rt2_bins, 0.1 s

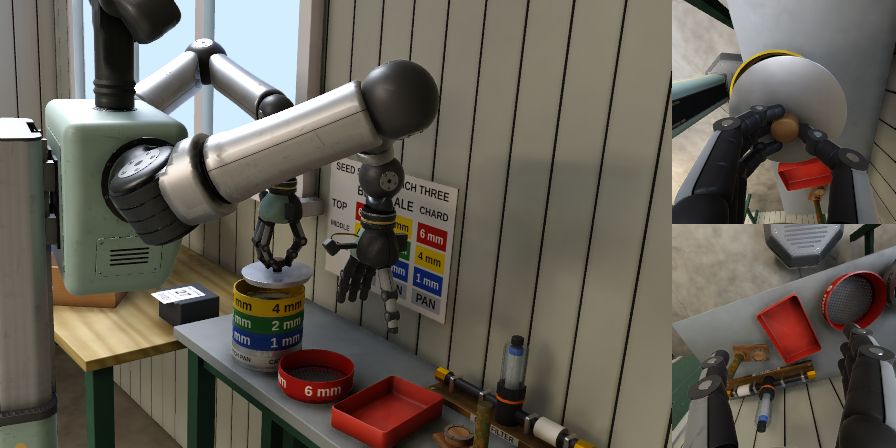R 456 -165 241, 0 0 -100, 0 100 0, 126, tips 0 -75 145, 23 74 147, 0 74 147, -23 74 147. L 413 175 225, -3 0 -100, 100 0 -3, 26, tips 0 24 144, 23 -8 145, 0 -20 148, -23 -7 144. Base. Camera -156 -1244 720, 43 87 -26, 90 -43 6

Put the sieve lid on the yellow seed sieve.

0 128 128 128 128 128 128 0 128 128 128 128 128 128 128 128 128 128 128 128 125 129 123 128 130 128 232 128 128 128 128 128 128 128 128 128 128 128 128 128 128 128
